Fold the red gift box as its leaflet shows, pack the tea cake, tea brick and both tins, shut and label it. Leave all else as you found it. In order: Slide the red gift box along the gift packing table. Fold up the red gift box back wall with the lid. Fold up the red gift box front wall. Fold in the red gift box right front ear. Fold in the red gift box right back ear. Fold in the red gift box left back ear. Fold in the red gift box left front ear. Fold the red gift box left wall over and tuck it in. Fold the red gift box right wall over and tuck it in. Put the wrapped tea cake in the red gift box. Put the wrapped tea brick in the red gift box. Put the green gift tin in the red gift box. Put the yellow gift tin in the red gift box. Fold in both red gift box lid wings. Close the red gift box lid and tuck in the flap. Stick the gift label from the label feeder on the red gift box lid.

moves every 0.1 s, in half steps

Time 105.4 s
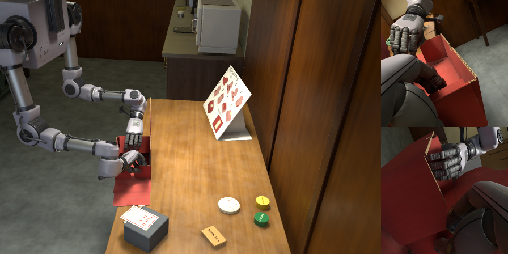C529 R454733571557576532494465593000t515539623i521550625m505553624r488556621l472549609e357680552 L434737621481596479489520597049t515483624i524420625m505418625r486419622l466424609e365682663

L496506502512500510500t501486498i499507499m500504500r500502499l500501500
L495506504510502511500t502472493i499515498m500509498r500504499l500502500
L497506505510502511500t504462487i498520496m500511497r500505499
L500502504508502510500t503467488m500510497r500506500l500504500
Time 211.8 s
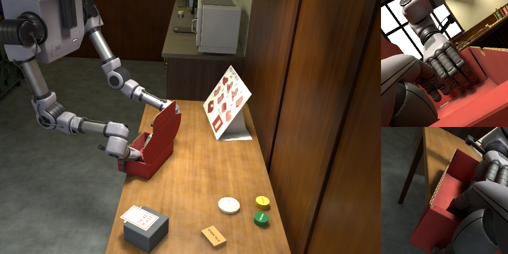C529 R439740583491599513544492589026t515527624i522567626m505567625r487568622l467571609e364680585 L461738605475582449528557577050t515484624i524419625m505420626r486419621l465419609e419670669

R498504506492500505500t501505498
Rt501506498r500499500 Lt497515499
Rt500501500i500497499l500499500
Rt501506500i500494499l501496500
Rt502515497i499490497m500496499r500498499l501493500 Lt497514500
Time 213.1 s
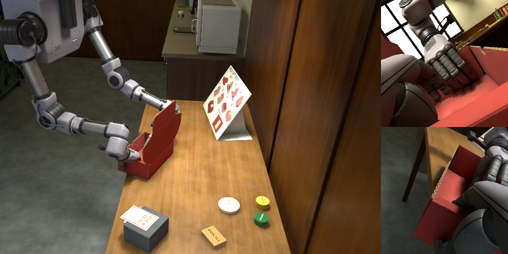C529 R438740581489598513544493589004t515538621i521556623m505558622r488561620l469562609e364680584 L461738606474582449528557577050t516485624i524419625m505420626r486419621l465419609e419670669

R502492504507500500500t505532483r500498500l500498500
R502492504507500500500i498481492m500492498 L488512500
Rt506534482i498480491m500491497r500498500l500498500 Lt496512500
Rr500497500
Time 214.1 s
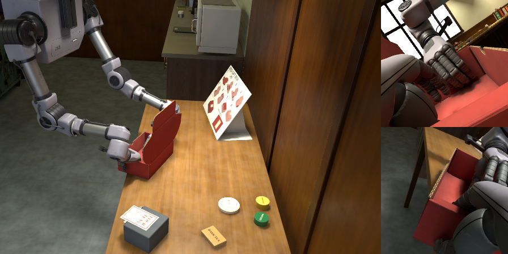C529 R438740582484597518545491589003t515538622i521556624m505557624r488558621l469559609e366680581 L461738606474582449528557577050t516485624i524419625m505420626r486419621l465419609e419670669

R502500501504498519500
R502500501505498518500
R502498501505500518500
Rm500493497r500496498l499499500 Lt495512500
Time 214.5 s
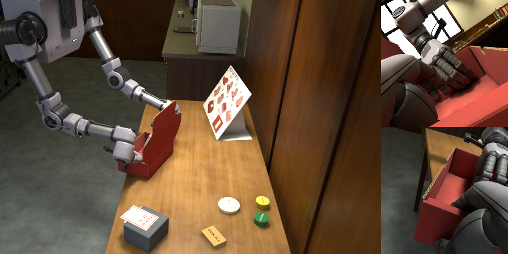C529 R438740581473594520544494589004t514538623i521556624m505557624r488558621l469559609e372678579 L461738605474582449528557577050t516485624i524419625m505420626r486419621l465419609e419670669

Rl499499500
Rt507535480l499498500
Rl499498500
R498502503t507532482i499483492m500494497r500497499l499498500
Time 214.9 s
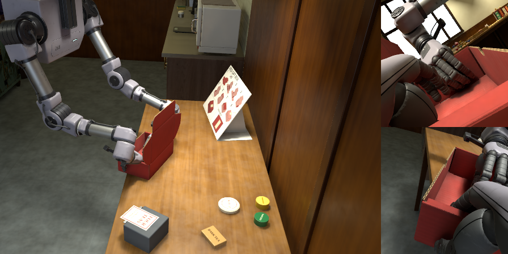C529 R438740581473594520544494589004t514538623i521556624m505557624r488558620l469559609e372678579 L461738605474582449529557577050t515485624i524419625m505420626r486419621l465419609e419670668

R498504503507500512500t506525488i499487494m500496498r500498499l499498500
R499506502510500514500t505518493i499491497m500498500r500499500l498499500
R499508502t504514495i500494498m500499500l498499500
R496512502506502513500t504511496i500495498m500501500r500501500l498499500
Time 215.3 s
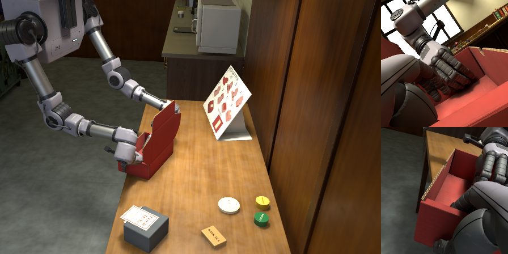C529 R438740581472594521543493590005t515536623i521556625m505557624r488558621l470559609e373677578 L461738605474582449529557577050t515485624i524419625m505420626r486419621l465419609e419670668

Rt503510497i500496498m500501500l500499500
R496510502t502508497r500501501 Lt496513500
Rt501507498i500497499r500501501
Rt501507498i500498500l499499500
Rt501505499
R494512501t500502500i500499500
R494516501t500501500i500500499l500501500
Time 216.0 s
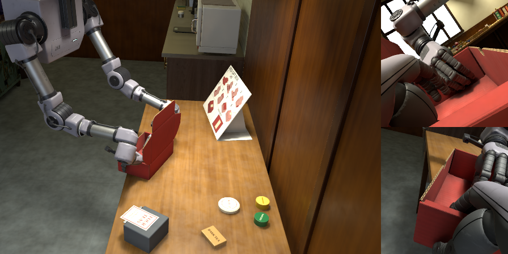C529 R438740582471593522544493590008t514534624i521556625m505558624r488559621l470558609e373677578 L461738605474582449529557577050t515485624i524419625m505420626r486419621l465419609e419670668

R494518501t500500499i500501499m500501500r500501500
R493520500i500502500m500502500l500502500
R493520500t500500499i500502500m500502500r500502500l500502500
R491520499t500498500i500504500m500504500r500504500l499504500
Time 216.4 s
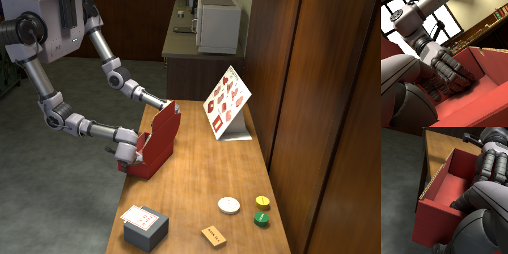C529 R439741582472594521544493590011t515532623i521557624m505559624r488560621l469559609e373677578 L461738605474582449528557577050t515485624i524419625m505420626r486419621l465419609e419670668

R491520499t500494500i501509500m500507500r499507500l498507500
Rt500492501i501509501m500507501r499507500l498508500
R489512498t500494501i501507501m500505501l499507500 Lt496514500
R489504498t500498501
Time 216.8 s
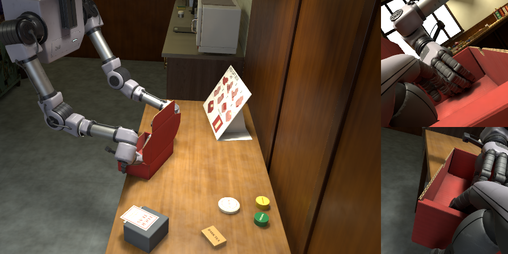C529 R439741582472594521544493590027t515525624i522566625m505567625r487568621l468568609e373677579 L461738605474582449528557577050t515485624i524419625m505420626r486419621l465419609e419670668

R489496498i500502500m500501500
R491490499505502510500m500501500
R494490498502502501500
R494490498497502493500
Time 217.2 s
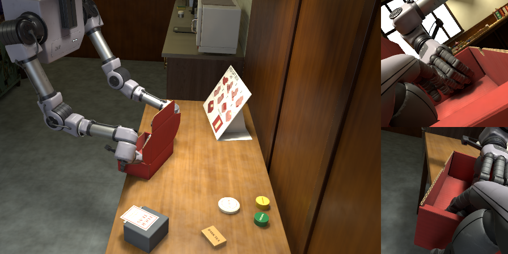C529 R438738582471593522545493589028t515525625i522568625m505568625r487568621l467570609e373678578 L461738605474582449528557577050t515485624i524419625m505420626r486419621l465419609e419670669

hold
hold
R500500500500500500500 Lt496514500
hold
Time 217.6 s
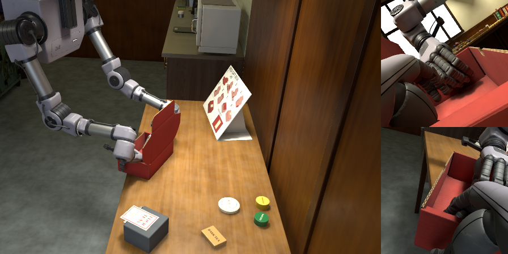C529 R438738582472594521545493589028t515525625i522568625m505568625r487568621l467570609e371678579 L461738605474582449528557577051t515485624i524419625m505420626r486419621l465419609e419670669

Rt500503499m500499500r500499500l500498500 L489510502
R496504500498498499500t500506499i500497500m500496500r500496500l501495500 L490500501
R496506500499498497500t500505500l501495500 L490488501t496514500
Ri500497500m500496500r500496500l501495500 L493478503
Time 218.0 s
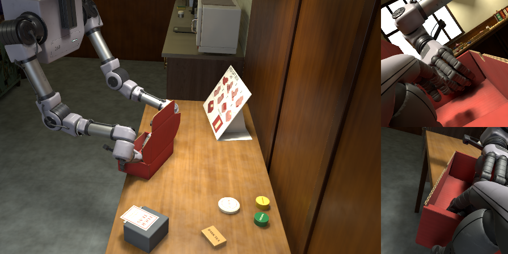C529 R437738582473594521544493590020t515530624i522566625m505565625r488565621l468565609e371678579 L460736605474581448528558576060t512495624i524419625m505420626r486419621l465419609e417671669

Rt500503500i500497500m500495500r500496500l501495500 L498466503t500508500
R500500500498500499500t500504500i500497500r500496500l501495500 L501442498t502495501
Rt500504500i500497500m500495500r500496500l501494500 L502422501500498500500t503490501
Rt500504500i500496500m500495500r500496500l501494500 L504424531503492499500t503489500
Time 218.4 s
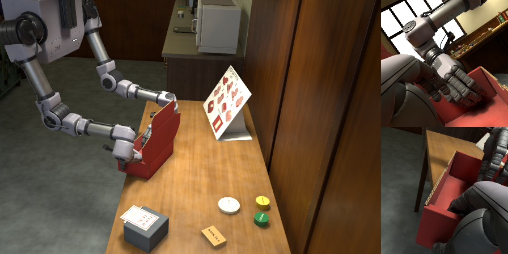C529 R437738582474594520544493590012t515534624i522562625m505559625r488560621l470559610e371678580 L460723606475581448527558577057t513492625i524419625m505420626r486419621l465419609e410674671

Rt500504500m500495500r500496500l500499500 L508436562506486499500
Rt500499500i500496500m500495500r500496500 L508444576508482498500
R502502501i500496500m500497500r500496500 L506442575508482498500
R506502494500498500500m500500499r500495500 L505438574509482496500
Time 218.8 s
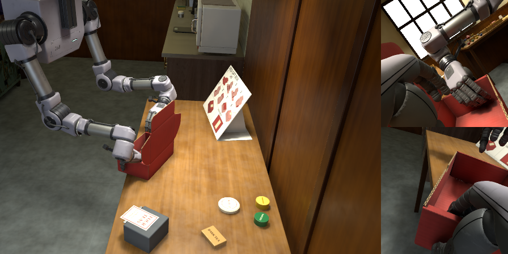C529 R437738582474594520544493590009t515533625i521558625m505556626r488556622l470558610e371678580 L462712620482584449519553582052t515487624i524419625m505420626r486419621l465419609e401679684

R514502490500494500500i500496501r500498500 L504438571509482496500
R522500483500490500500t500501500i500496500m500501500r500501500 L502436568509482496500
R529500481500486500500i499495500 L501434569511482498500
R536500478500484500500t500507499i500497499m500499500r500499500l500499500 L499432568512482496500
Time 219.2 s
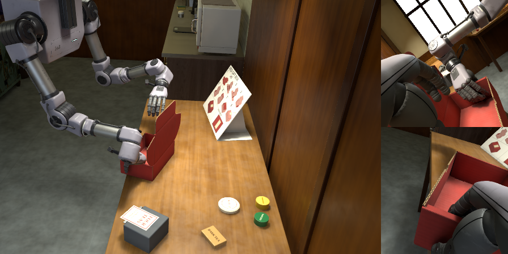C529 R442739578472594518536493593008t515532625i521554626m505556625r488556622l470559610e378676576 L463696637492589456508545589052t515487624i524419625m505420626r486419621l465419609e396679701

R540500478500482500500t501516495i499493497m500497499r500498499l500498500 L497432567512484496500
R541500476500482500500t503525490i499488494m500494497r500497499l500498499 L498430565512484496500
R540500478498482499500t503525490i499486494r500496498l500497499 L499432561512484496500
R536500480498484499500t503525490i499485494m500493497 L497448546511486498500
